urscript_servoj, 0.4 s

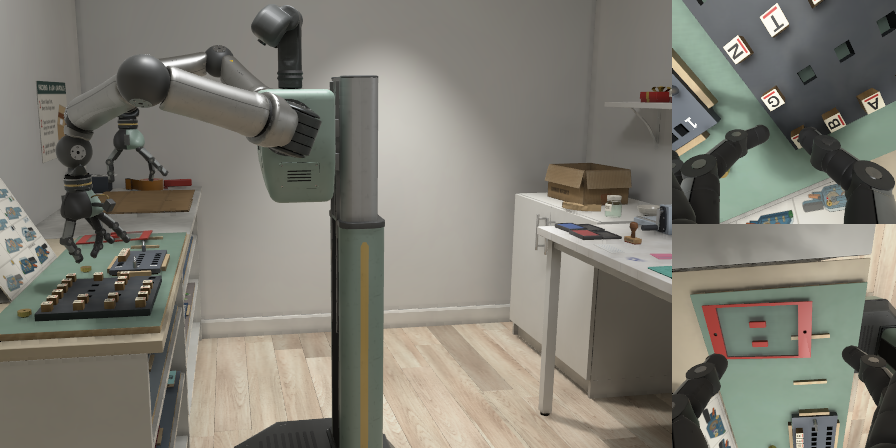R joints 144 49 -147 99 -75 30 -54, 511 -411 202, -1 0 -100, -100 -1 1, 100, tips 0 -59 145, 23 101 130, 0 58 147, -23 102 129. L joints 112 31 -117 98 -72 19 28, 542 168 96, -4 -3 -100, 61 79 -5, 25, tips 0 22 145, 23 -102 129, 0 -20 146, -23 -97 134. Torso joints 659. Base. Camera 216 1772 454, -15 -97 -19, -99 16 0
servoj([2.5198, 0.8626, -2.5580, 1.7296, -1.3109, 0.5192, -0.9413]) # right
rq_move(53) # right
set_thumb([0.000, -0.059, 0.145]) # right
set_index([0.023, 0.101, 0.130]) # right
set_middle([0.000, 0.058, 0.147]) # right
set_ring([-0.023, 0.102, 0.129]) # right
servoj([1.9530, 0.5345, -2.0373, 1.7093, -1.2482, 0.3317, 0.4851]) # left
rq_move(205) # left
set_thumb([0.000, 0.022, 0.145]) # left
set_index([0.023, -0.102, 0.129]) # left
set_middle([0.000, -0.020, 0.146]) # left
set_ring([-0.023, -0.097, 0.134]) # left
set_torso([0.659])
set_base([0.000, 0.000, 0.0000])

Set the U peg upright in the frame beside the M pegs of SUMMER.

servoj([2.5212, 0.8618, -2.5579, 1.7289, -1.3124, 0.5204, -0.9419]) # right
set_thumb([0.000, -0.060, 0.145]) # right
set_index([0.023, 0.103, 0.129]) # right
set_middle([0.000, 0.059, 0.147]) # right
servoj([1.9643, 0.6345, -2.0767, 1.6526, -1.2663, 0.3304, 0.6262]) # left
rq_move(206) # left
set_thumb([0.000, 0.021, 0.145]) # left
set_ring([-0.023, -0.100, 0.131]) # left
set_torso([0.658])
set_base([0.000, 0.000, -0.0005])
